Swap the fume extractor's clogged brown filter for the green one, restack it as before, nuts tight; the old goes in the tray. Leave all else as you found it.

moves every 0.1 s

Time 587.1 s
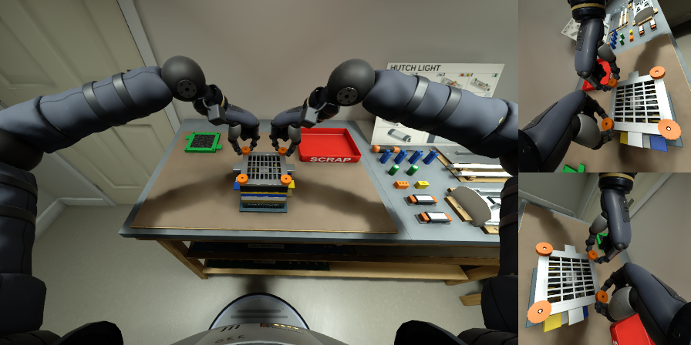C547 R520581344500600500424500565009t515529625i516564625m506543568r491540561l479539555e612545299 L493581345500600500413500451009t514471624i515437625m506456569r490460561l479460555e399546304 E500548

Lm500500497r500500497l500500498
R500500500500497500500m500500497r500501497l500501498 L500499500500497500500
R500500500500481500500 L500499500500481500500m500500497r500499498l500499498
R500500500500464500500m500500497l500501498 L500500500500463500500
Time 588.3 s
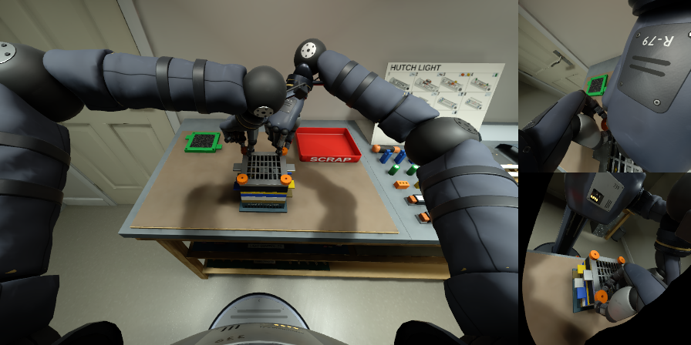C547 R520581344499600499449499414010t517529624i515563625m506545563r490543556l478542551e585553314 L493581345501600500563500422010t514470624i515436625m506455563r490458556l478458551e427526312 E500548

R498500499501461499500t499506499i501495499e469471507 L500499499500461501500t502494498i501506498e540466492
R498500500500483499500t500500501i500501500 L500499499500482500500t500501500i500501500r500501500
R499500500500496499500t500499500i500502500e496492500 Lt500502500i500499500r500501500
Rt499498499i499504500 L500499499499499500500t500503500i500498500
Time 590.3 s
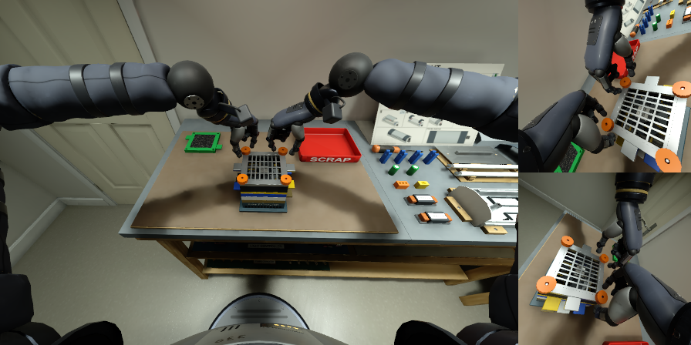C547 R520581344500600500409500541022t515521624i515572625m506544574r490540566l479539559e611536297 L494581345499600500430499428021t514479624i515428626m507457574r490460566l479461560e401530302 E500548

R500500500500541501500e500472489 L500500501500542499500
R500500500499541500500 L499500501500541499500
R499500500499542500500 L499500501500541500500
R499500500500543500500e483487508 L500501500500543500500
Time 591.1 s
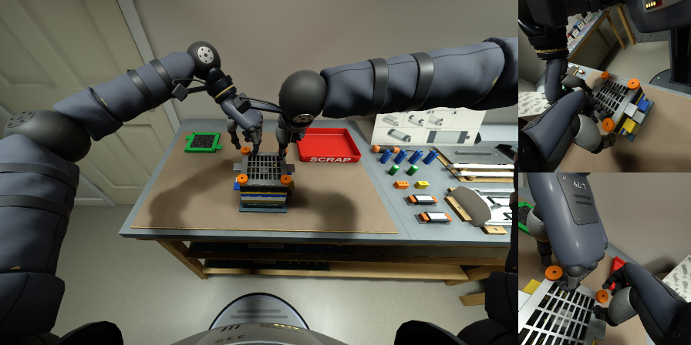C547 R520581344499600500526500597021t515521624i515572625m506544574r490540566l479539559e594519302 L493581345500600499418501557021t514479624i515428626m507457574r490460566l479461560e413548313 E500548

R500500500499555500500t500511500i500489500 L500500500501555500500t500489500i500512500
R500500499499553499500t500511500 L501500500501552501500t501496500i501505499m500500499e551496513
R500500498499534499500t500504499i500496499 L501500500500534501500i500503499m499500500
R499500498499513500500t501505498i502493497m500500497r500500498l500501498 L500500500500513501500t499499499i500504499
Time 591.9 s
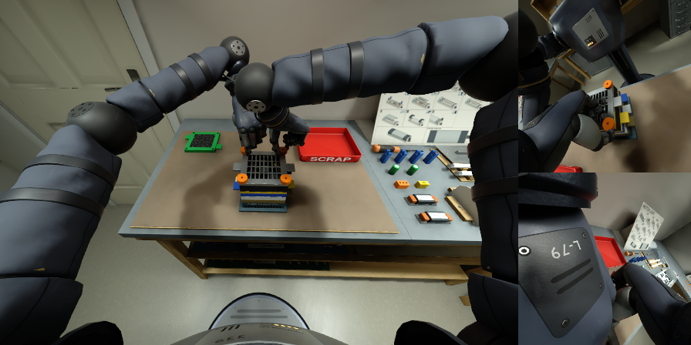C547 R520580344500600500577500564008t516531624i516566625m507544570r490540562l479540556e576516307 L493580345500600499466501594011t515473624i515436625m506456571r490460563l479461557e433547318 E500548

R499500499500489500500m500500497r500500497l500500498 L499500500501490500500t500493499m500500497r500500497l501500498
R499500499500468500500m500500497r500500497l500500498e526498492 L499500500501468500500t501494499m500500497l500500498e469500493
R499499499500452500500 L499500500500451500500t501493499m500500497r500500497l500500498
R499499499500446500500i501487496m500500497r500501497l500501498 L499500500500445500500t502492498i501509498m500500497l500500498e450499484
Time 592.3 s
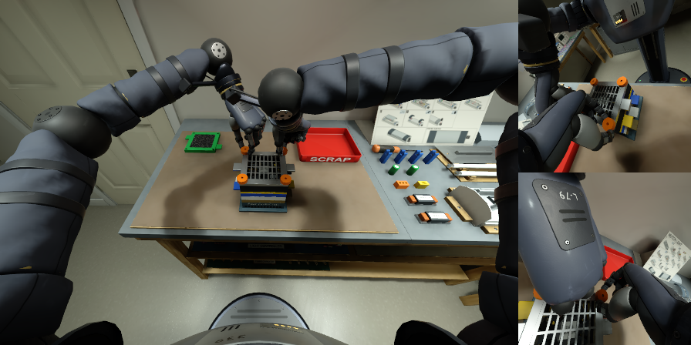C547 R520581344500600500544500590008t515531623i516566625m507544567r490540559l479540553e586517304 L493581345500600500431500572011t514473624i515437625m506456568r490460560l479461555e422548316 E500548

R499500500500445500500e550517484 L499500500500445500500t503490498i502510498m500500497r500499497l500499498
R500499500500445500500m500500497l500501498 L499500499500445499500t503489497i501511497m500500497l500499498
R500499499501448500500m500501498r499501499e540522484 L499500499500447499500t504487497i502513496
R499499499501453501500 L499500499500452499500t504486496i502514495m500499498r499499499l500499499e475474480
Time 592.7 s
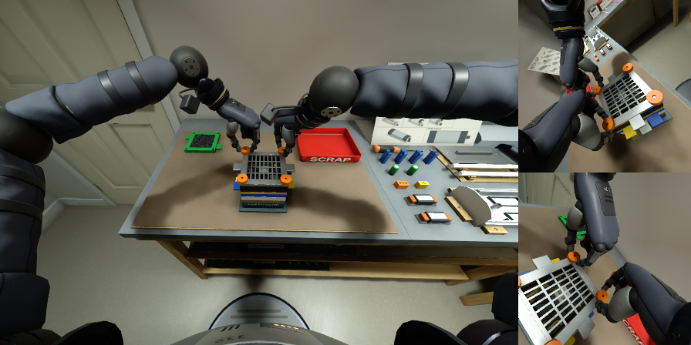C547 R520581344500600500457500590009t515531623i515565625m507544563r490541557l478541551e605526297 L493581345499600500400499491010t514472624i515438625m506456564r491459557l479459552e403544307 E500548

R500499500500456501500 L500500499500456499500r499499499l500499499
R500499500500457500500r500502499 L500500498500457499500i502513496m500499499l500499499
R499499500501458500500 L499500498500457500500r500499499
R499499500500458500500 L500500498500457500500
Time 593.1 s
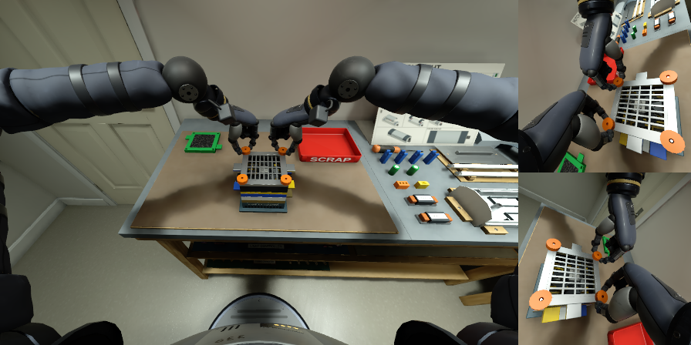C547 R520581344500600500412500547010t516529624i515564625m507545563r490543556l478541551e612535296 L493581345500600499426499432011t514472624i516437625m506455563r490458556l478458551e399532301 E500548

R500500499500457500500 L501500498501457500500e517467498
R499500499500456500500 L500500498501456500500
R500500499500452500500 L501500498500453500500e534471506
R499500499500448500500 L501500499500448500500t506487497
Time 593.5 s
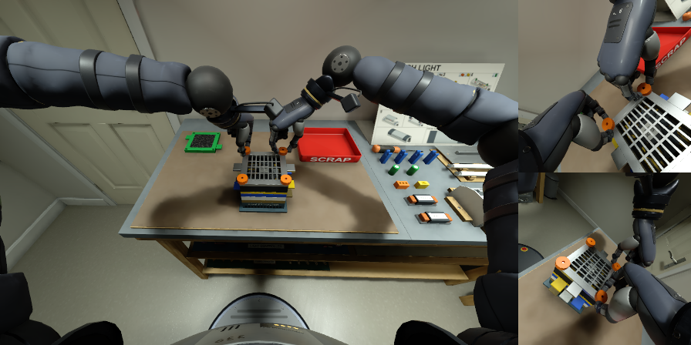C547 R520581344500600500402500479010t516529624i515564625m507545563r490543556l478541551e605544303 L493581345501600500486500401010t513471624i516437625m506455563r490457556l478458551e409519302 E500548

R499500499500445500500 L501500499500445501500e551477511
R499500499500444500500t500513497i502491498 L501500499500445501500
R499500499500445499500 L501500499500445501500e554490510
R499500499500445499500t499512497i501491498e449494517 L502500499500445501500t505488497i501512496
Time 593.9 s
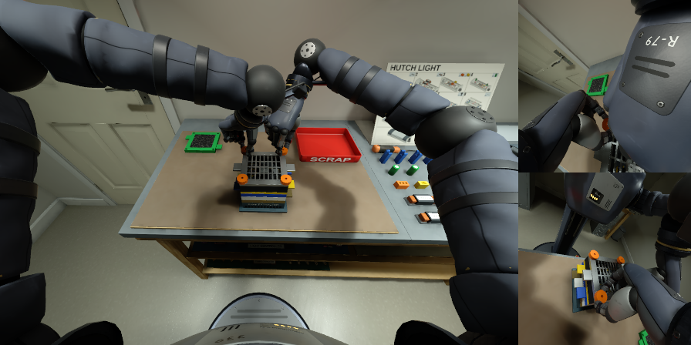C547 R520581344499600500449499414010t517529624i516563625m507545563r490543556l478541551e586547314 L493581345500600500564500423010t514472624i516437625m506455563r490457556l478458551e430512306 E500548

R499500499500461499500t500505499i500496499 L502500499500461501500t502495499i500506499
R499500499500483498500t500499500i499500500e485494502 L502500499500484500500t500501500i501500500
Rt499498500i500502500 L501500499500496500500t499503500i500499500
Rt499497500i500503500 Lt499504500i500498499
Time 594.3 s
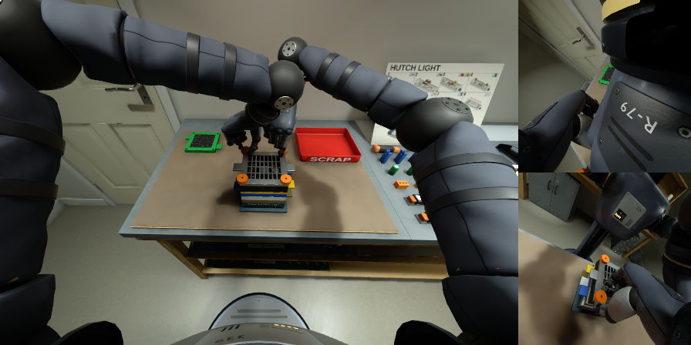C547 R520580344499600499472499404013t518527624i515565625m507545563r490543556l478541551e577545316 L493580345500600500581500441013t514472624i515434626m506455563r490457556l478458551e439513308 E500548

Rt499497500i500504500 Lt500505500i500498499
Rt498496500i500505500m500499504r500499502l500499502 L500500500t500505500i500493500m500500502r500502502l500501501
Ri500504500m500499506r500498506l500498505 Lt501503500m500501507r500501504l500500503
Ri500503500m500500506r500499504l500499504 Lt501502500i500496500m500502508l500501504
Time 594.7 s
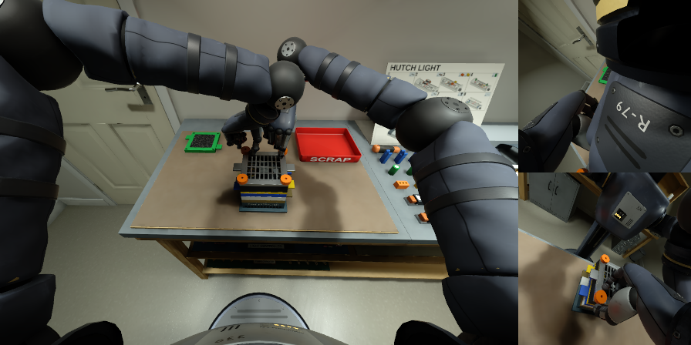C547 R520580344500600499472499404019t516522624i515570625m507544568r490541560l478540554e577545316 L493580345500600500581500441021t514478624i515428626m506456568r490459559l478459553e439513308 E500548

Rm500500506r500497504 Lm500501507r500501506
R500500500500501500500t499499500m500500505r500498504l501499503 L500500500500501500500m500500504r500501505l501502504
R500500500500516500500 L500500500500517500500m500500503r500501505
R501500500500538500500i500501500m499500502l501499503e535502490 L500500500500539500500r500500502l501501503
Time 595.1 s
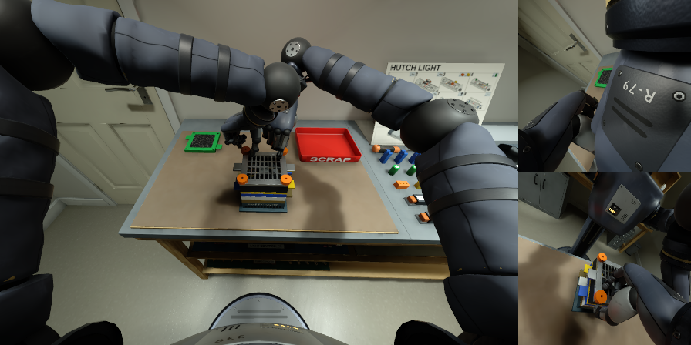C547 R519581344501600499455500410021t515522624i515572625m507544573r490539564l479539558e579545315 L493581345500600500568500427021t515478624i515427625m506457574r490460565l479461558e437513307 E500548

R501499499501552500500r500500502 L500499499500551500500m500500501r500500501
R501498499501555500500r500501501e551497479 L500499498500554499500e450507490
R500499500500555501500r500501501l500501501 L500500499500554499500l500500501
R500500500500555501500e543490473 L499500500500554500500e451519488
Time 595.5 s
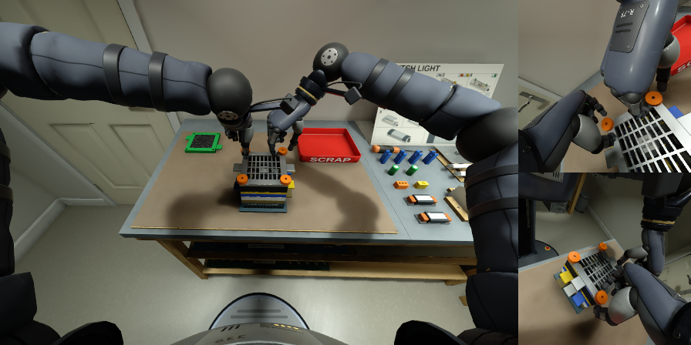C547 R520581344501600499404501472021t515521624i515572625m506544574r490540566l479539559e599544307 L493581345500600499494499400021t515478624i515427625m506457574r490460566l479461559e416516304 E500548

R500500500500552501500 L499500500500552500500
R500499500501547501500e526478476 L500500500500547499500
R500499500501544501500e517471479 L500500500500544499500
R500499499500542501500 L500500500500542499500
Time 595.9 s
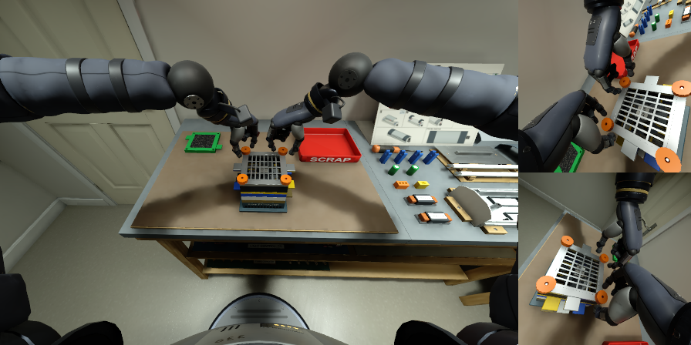C547 R520581344500600500409500541022t515521624i515572625m506544574r490540566l479539559e610535297 L493581345499600500430499429021t515478624i515427625m506457574r490460566l479461560e402526301 E500548

R500500499500541501500 L500500501500541499500
R500500500500541500500 L500500501500540499500e497542511
R499500500500541500500 L500500501500540500500e504552516
R499500501500541500500e483484506 L499501501500541500500
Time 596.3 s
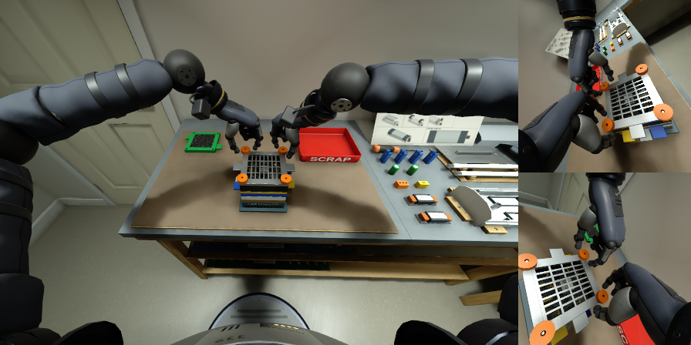C547 R520581344500600500449500586022t515521624i515572625m506544574r490540566l479539559e608524294 L494580345500600500402500481021t515479624i515427625m506457574r490460566l479461560e400542305 E500548

R499499500500545501500e477492514 L499501500500546500500
R500499500500551501500 L500500500500552500500
R500500500500555500500 L501500500500554500500
R499500500499556500500t500502500i499499500e448482517 L500501500500555500500t500499500i500502500e548502520
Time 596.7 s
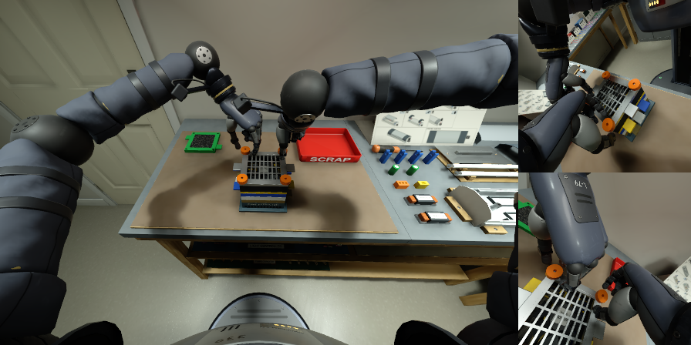C547 R520581344499600501524500597021t515521624i515572625m506544574r490540566l479539559e594518301 L493580345501600500417501555021t515478624i515427625m506457574r490460566l479461560e413550313 E500548

R499500500499555500500t500511500i500490500 L500500500501555500500t500490500i500510500
R500500499499553499500t500511500i500489500e451492513 L501500500501553501500t500489500i500511500e551490513
R500501499499536499500t500502500i500498500 L501500500500536501500t500499500i500501500
R500501499500515500500t501504498i501495498m500500499r500500499l500500499 L501499500500515501500t500496499i500503499m500500499r500500499l500500499
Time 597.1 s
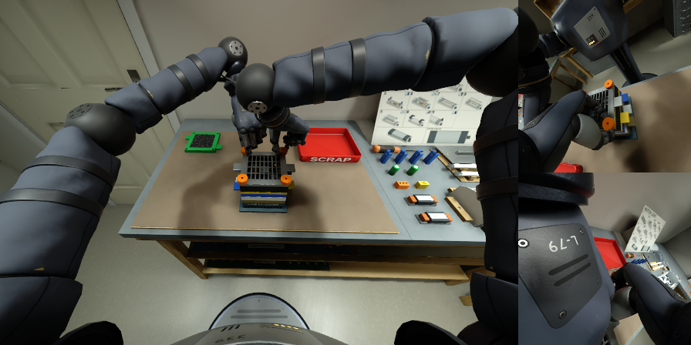C547 R520580344500600501576500565012t515529624i515567626m506544574r490540566l479539559e576514306 L493581345501600499466502594012t515473624i515434625m506457574r490460566l479461560e432548318 E500548

Rt501509497i501490497m500500497r500500497l500500497 Lt501491497i502509497m500500497r500500497l501500497
Rt501512496i501487496l501500497 Lt501487497i502513497
R500499499499498500500i501487496m500500497r500500497 L500499499501498501500t500494499i500506499m500500497r500500497l501499497
R500499499499481500500t501511497m500500497r500500497l501501498 L499499499501481501500t500495499i500504499m500500497r500500497e482497497
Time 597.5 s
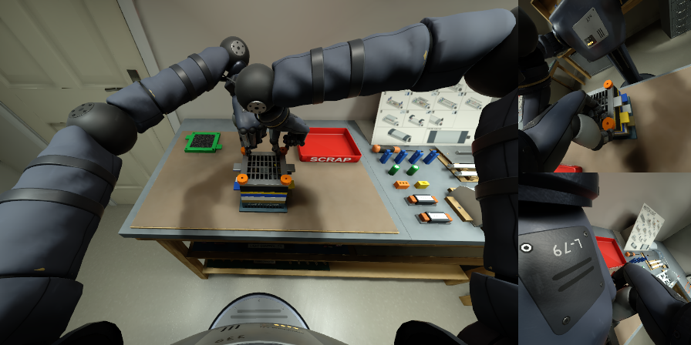C547 R520581344500600500574500567009t515531623i515565625m506544570r490540562l479540556e576515306 L494580345500600500462500593010t515471624i516436625m506457571r490460562l479460556e433547318 E500548

R500499499500460500500m500500497l500500498 L499500500501459500500m500500497l500500498
R500499499501448500500t500507498i502491498m500500497r500500497l500500498e546507487 L500500500501448500500t501493498i500506498m500500497r500500497l500500498e450500486
R499499499500446500500t499508498i502490498m500500497l500500498 L500500500500445500500t502492498i501508498m500500497l500500498
R500499499500446500500t499507498i502491498m500500497r500501497l500501498 L500500500500445499500t502490498i501509498m500500497r500499498l500499498e453494479
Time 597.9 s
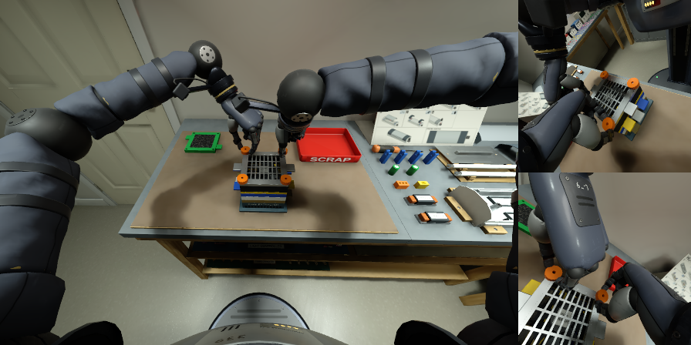C547 R520581344500600500517500599009t516531623i515566625m506544567r490540559l479540554e593518302 L493581345499600500413499550010t514471624i515436625m507457567r490460559l479460554e414547313 E500548

R500499500500447501500t499503500i501495499m500500497l500501498e545522483 L500499499500447499500t503488497i502510497m500500497r500499498l500499498
R500499499501451501500m500501498 L499499499500451499500
R500499500501455500500r499502499 L500500499500455499500m500499498r499499498l500499499e478475481
R500499500500457500500t500507498i501493498 L500500499500457500500t503486497i501511497l500499499
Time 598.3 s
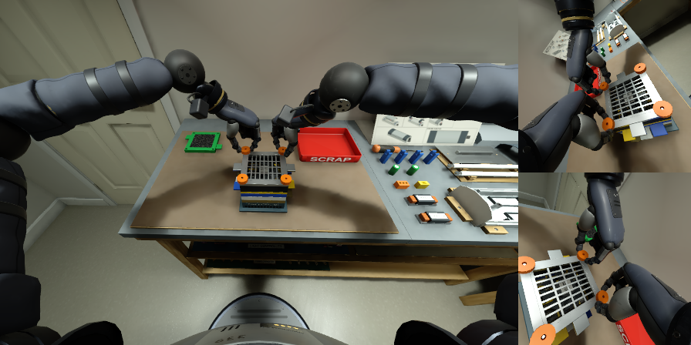C547 R520580344500600500439500579010t515529624i516565625m506545564r490542557l478541552e609527296 L493580345500600500405500469010t514471624i516437625m507456564r490459557l478459552e400539304 E500548

R501500500500458500500t499506498i500495499l500501500 L500500499500458500500m500499499r500499499
R501500501500458500500t499507498i500494499e505531507 L501500499500458500500r500498499
R500500501500458500500i500495499e498537513 L501500499501458500500t504487496i502512496
R501500501500457501500t499508498i501494498l500500499 L501500500501457501500e520468500
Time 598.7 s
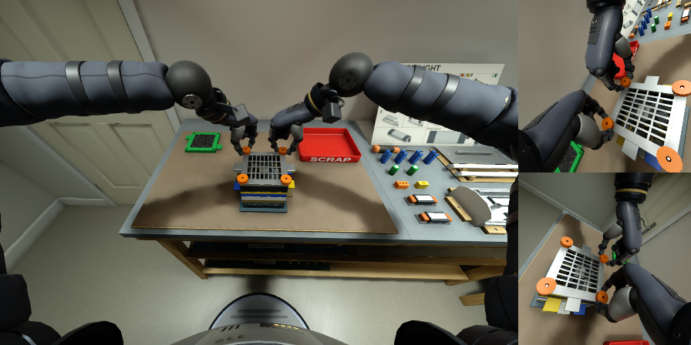C547 R520581344500600499404500527010t516529624i515564625m506545564r490543557l478542552e611540298 L493581345500600500442500419009t514470624i515436625m507455563r490457556l478458551e401528301 E500548

R500500501500455500500t499510497i502493498m500500499r500500499 L501500500500455501500
R500500501500451500500t498512497i501492498 L501500500500451500500e538473508
R499500501500447500500t498513496i501490497 L501500500500447500500
R499500500500445500500e455505525 L501500500500445501500e554479511
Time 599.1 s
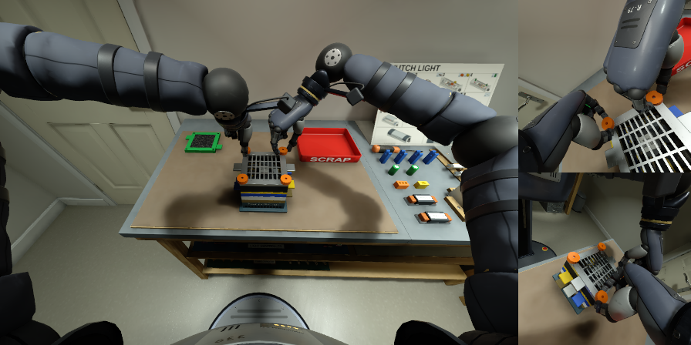C547 R520581344499600500411499455010t517530624i516564625m506545563r490542556l478542551e600548307 L493581345502600500513499401009t514470624i515435625m507455563r490457556l478458551e415516303 E500548

R499501500500444499500t498513496 L501500500500445502500
R498500500501444499500e448497521 L501500500500445502500e555492510
R497500500500448499500t498510497i501492498e451487515 L501500500500449501500t503491498i501510498
R498500499500467498500t499503499i500497499 L501499500500468501500t501497499i500503499
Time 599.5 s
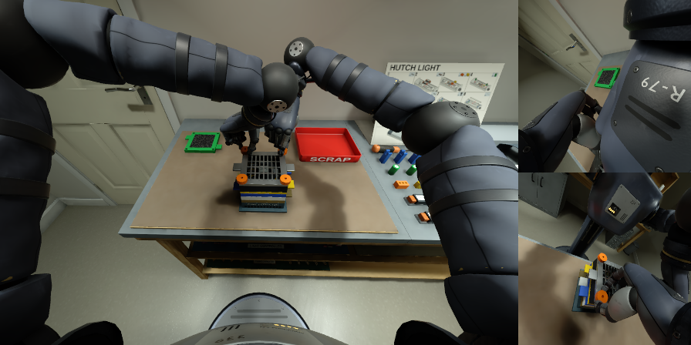C547 R520580344499600500462499408009t517530624i515564625m506545563r490542556l478542551e580546316 L493580345501600500574500433009t514470624i515435625m507455563r490457556l478458551e436512307 E500548

R498500499500488498500t499499500i500501500 L501499500500488501500t500501500i500499500
Rt499498500i500502500 Lt500502500i500498500
Rt499498500i500504500 Lt500503500i500497500
Rt499497500i500505500 L500500500t500504500i500497500
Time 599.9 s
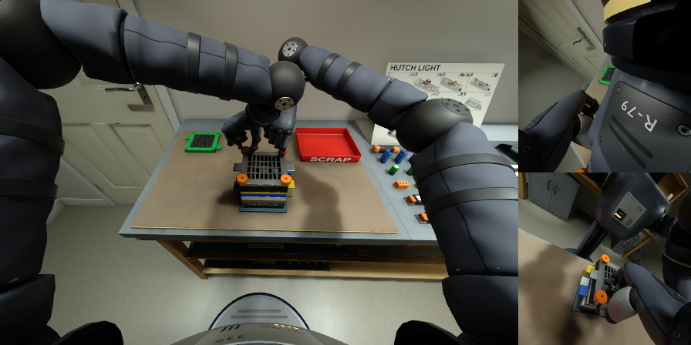C547 R520580344500600499471499404014t517527624i515566625m506545563r490542556l478542551e577545316 L493580345500600501581500441013t513472624i515432625m507455563r490457556l478458551e439512308 E500548

Rt498495500i500505500m500499505r500500503l501498504 Lt501506500i500496500m500501505r500502504l501502502
Rm500498507r500499504l500499503 Lm500502507r500501504l501503503
Ri500502501m500498507r500498507l501498505 Lm500501507r500502507l500501504
Ri500502501m500500506l500500503 Lt501502500i500499500m500500506r500500504l500501503
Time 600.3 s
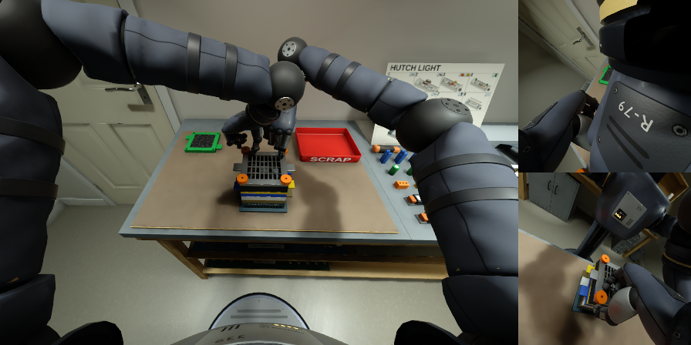C547 R520580344500600499472500404020t516522624i515572625m506542570r490541562l478540556e577545316 L493580345500600500581500441020t514477624i515428625m507457570r490459562l478460555e439512308 E500548

R500499500500503500500m500501504r500501503l500500503 L500500500500504500500t501501501r500500503
R500499500500522500500m500500502r500500502l500500502e520498494 L500500500499523500500r500500502l500500502
R500500500500544500500m500501502r500500502 L499499500499543500500m499500501r500500502
R500499499500553500500l501500501e549499482 L500499499500553500500r500500502l501500502e452503491
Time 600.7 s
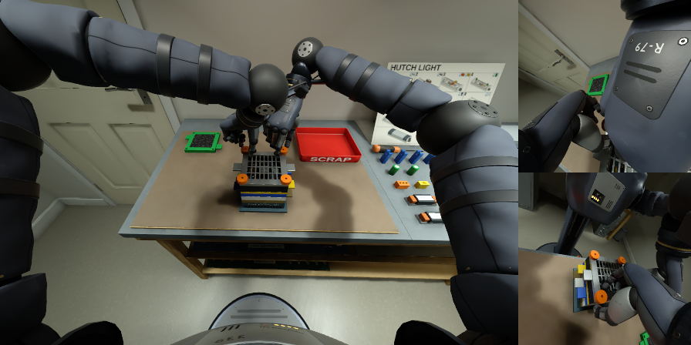C547 R520580344501600500434500425021t516522624i515573626m506543574r490541565l478540558e585545314 L493580345500600499547500412021t515478625i515428625m506457573r490459564l478461557e431512306 E500548

R500499499500555500500l501500501 L500500499500555499500m500500501l501500502
R500499500500555501500e547493474 L500500499500554499500r500501501e448515489
R500500500500555501500r500499501 L499500500500554499500r500501501l500500501
R500499500500551501500l500500501e532484475 L500500500500550500500l500500501
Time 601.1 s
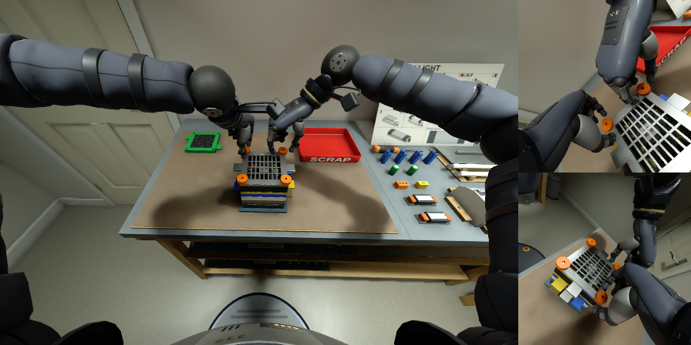C547 R520581344501600499400501497021t516522624i515573626m506544574r490540566l479539559e605542303 L493581345499600499468499405021t515478625i515428625m506457574r490460566l479461559e410519302 E500548

R500500500501546501500e522475477 L499500500500546499500
R500500499501543501500 L500500500500543499500
R500499499500542501500 L499500500500541499500
R500499500500541500500e498470490 L500500501500541499500e492532506
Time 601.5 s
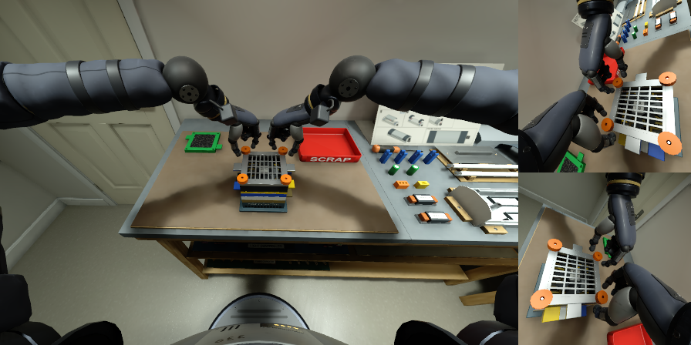C547 R520580344500600500419500559021t516522624i515573626m506544574r490540566l478539560e611531295 L493580345500600500417500444021t515478625i515428625m506457574r490460566l479461560e400529301 E500548

R500500500500540500500 L500500501500541500500e499544513
R499500500500540501500 L499501500500541500500e508549517
R499500500499542501500e482491510 L499501500500542500500
R500500500499548500500 L500500501500547500500
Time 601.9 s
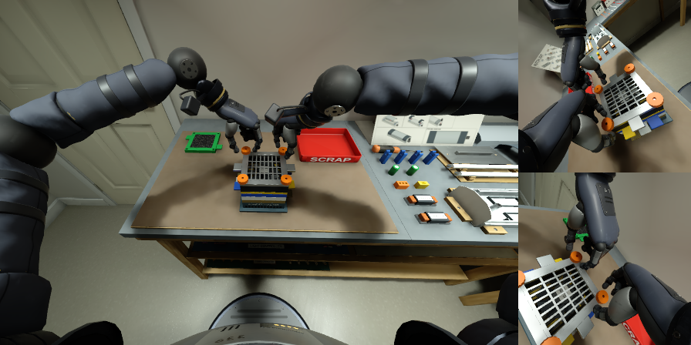C547 R520581344500600500469500595021t516522624i515573626m506544574r490540566l478539560e606522295 L493580345500600500400500504021t515478625i515428625m506457574r490460566l479461560e403547307 E500548

R500500500500553500500 L501500501500552500500
R499500501500555500500 L500501500500555500500
R499500500500555500500t499504500i499494500 L500500500501555500500t500494500i500504500e547496518
R500500500499555499500t500509500i500490500 L501500500501555500500t500489500i500511500
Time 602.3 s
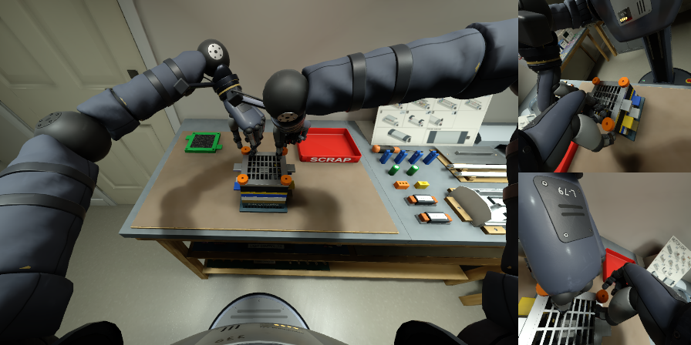C547 R520581344499600501548499588018t515524624i515570626m506544574r490540566l478539560e587515303 L493581345501600500435501576017t515475625i515430625m506457574r490460566l479461560e420550315 E500548

R500500499499550499500t500505500i500494499m500500499r500500499l501500499e454495512 L501499500501549501500t500495499i500504500r500500499e547488511
R499500498499530500500i500496499m500499500l501500500 L501500500500529501500t500497500i500502500r499500500
R500500498500510500500t500503500i500499499 L500499499500510501500t499498499i500502499
Ri500499500 Lt500492498i501508498m500500499r500500499l500500499
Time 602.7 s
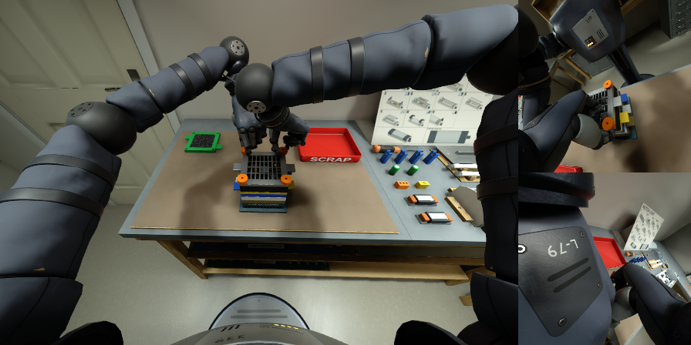C547 R520580344500600501577499564011t515529624i515567625m506543574r490540566l479539559e575514306 L493580345501600499467501594012t515472625i515434625m507457574r489460566l479461560e433547318 E500548

Rt500504500 Lt501489497i502511497m500500497r501500497l501500497
R499500498499500500500t500503499i501495499m500500499 Lt501492498i501506499
R500500499t500507498i501488497m500500497r500501498l500500498 Lt501491498i501507499m500500497r500500497l501500497
R500500499500486500500t501512496i502484495r500500497 L500500500501486500500t500493498i500506499m500500497r500500497
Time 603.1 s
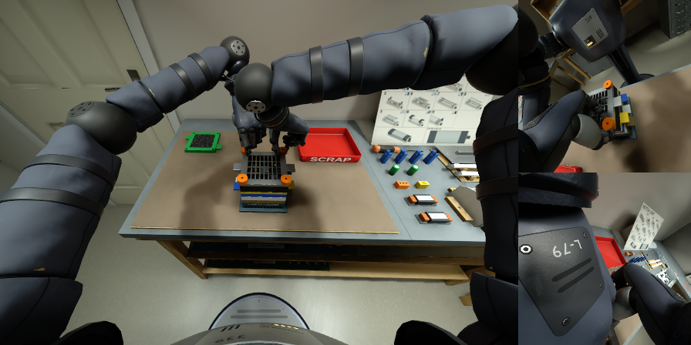C547 R520580344500600500575500566009t516530624i516566625m506543572r490540565l479540558e575514306 L494580345500600500464500593011t516472624i515436625m507457571r490460562l479461556e433547318 E500548

R500500499500463500500m500500497r500500497l501500497 L500500499501463500500m500500497r500500497l500500498e463500492
R500499499500449500500t500512497i502485496m500500497r500500497 L499500499500449500500m500500497l500499498
R500499499500446500500m500500497r500500497l501500498e550512485 L500499499500446500500t502492498m500500497r500499498
R500499499500446500500m500500497r500500497l500500498 L500499500500446500500t503491498i501507498m500500497l500499498e454494480
